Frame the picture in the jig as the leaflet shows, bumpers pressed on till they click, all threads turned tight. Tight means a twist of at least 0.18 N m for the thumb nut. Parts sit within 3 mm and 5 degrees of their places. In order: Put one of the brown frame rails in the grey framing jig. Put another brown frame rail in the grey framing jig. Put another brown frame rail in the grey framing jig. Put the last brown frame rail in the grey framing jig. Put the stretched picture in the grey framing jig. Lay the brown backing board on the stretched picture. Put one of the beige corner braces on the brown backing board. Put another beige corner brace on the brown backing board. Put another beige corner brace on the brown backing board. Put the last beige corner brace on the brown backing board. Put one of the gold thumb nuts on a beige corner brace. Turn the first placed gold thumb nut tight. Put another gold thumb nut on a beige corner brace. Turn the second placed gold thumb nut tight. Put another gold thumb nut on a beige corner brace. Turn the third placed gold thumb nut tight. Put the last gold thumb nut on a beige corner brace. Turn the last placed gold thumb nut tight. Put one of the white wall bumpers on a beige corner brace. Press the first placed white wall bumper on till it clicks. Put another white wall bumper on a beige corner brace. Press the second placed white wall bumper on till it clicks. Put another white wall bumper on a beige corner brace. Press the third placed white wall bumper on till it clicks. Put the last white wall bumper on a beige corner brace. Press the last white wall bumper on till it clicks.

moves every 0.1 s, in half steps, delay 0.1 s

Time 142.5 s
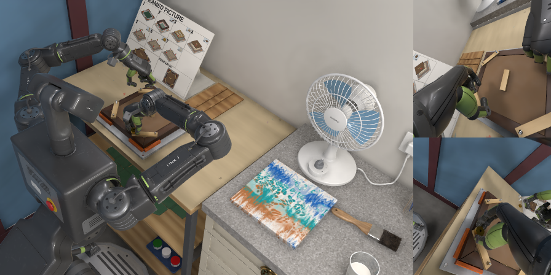C544 R461780542500600498441501581017t515529625i524560626m506561626r490540560l479539554e525711469 L463767588500600500400500503018t516476607i517430608m506457574r490460566l479461560e368742581

R499498494501566498500r500501497l500501498
R501498496501568498500e446440503
R501498496501570498500e472484516
R500498497500572500500r499501499l500501499e482506526
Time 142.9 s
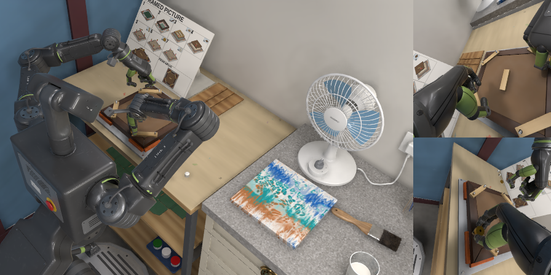C544 R461780542500600499488501599017t515529624i524561626m506561626r491541557l479540552e515699470 L463768588500600500400500503018t516476607i517430608m506457574r490460566l479461560e368742581

R500498497500582500500
R500498497501596498500t503511497m500493497
R498496496501588498500t501505499i499497499m500497499e445502551
R498496496500568497500t500499500i500501500m500501500r501499500l500499501e473528547
